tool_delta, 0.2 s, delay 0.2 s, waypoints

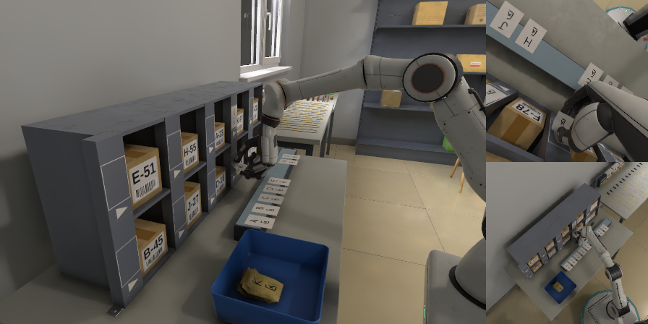R 1 393 992, -76 60 27, 54 80 -26, 30, tips 22 45 175, 34 99 178, 9 93 177, -14 57 92, -30 56 83. Base. Camera 485, 0 36 93, 100 -1 0

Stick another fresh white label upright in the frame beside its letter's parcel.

R499499501500492510506t499493502i500500500m500499500r500499501l501500500 B500500500
